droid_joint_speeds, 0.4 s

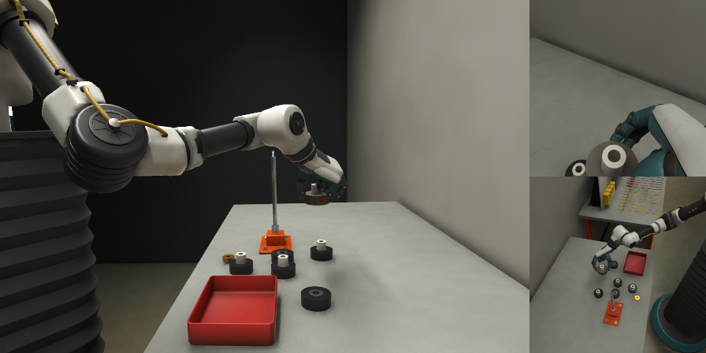R joints 5 40 94 34 -52 52, 518 -439 183, 31 40 -86, 79 -61 -1, 52, tips 15 14 125, 24 80 126, 6 80 125, -10 42 56, -22 42 51. Torso joints 462. Base. Camera -146 -886 344, 73 67 -14, 67 -74 -3

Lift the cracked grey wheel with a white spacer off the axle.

[0.05, 0.00, -0.75, 0.51, 0.52, -0.70, 0.62, 0.000, 0.000, 0.000, 0.000, 0.000, 0.000, 0.000, 0.000, 0.000, 0.000, 0.000, 0.000, 0.000, 0.000, 0.000, 0.000, 0.000, 0.000, 0.000]
